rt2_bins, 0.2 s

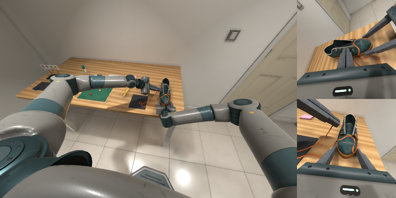R 663 45 23, 87 15 -46, 17 -98 0, 84. L 721 111 97, 50 -68 -54, -86 -28 -44, 1. Camera 131 24 650, 63 19 -75, 29 -96 0

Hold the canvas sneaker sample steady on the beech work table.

0 128 128 128 128 128 128 92 128 128 128 128 128 128 255
